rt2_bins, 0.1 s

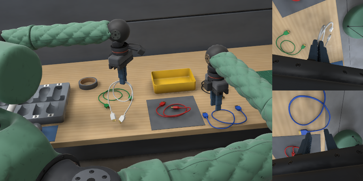R 856 -227 86, -2 -2 -100, -70 -71 3, 34. L 716 110 192, 0 0 -100, -100 -6 0, 4. Camera -272 -603 827, 73 48 -49, 52 -85 -7

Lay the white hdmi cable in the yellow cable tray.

0 131 114 128 128 129 132 177 142 127 138 128 128 133 255
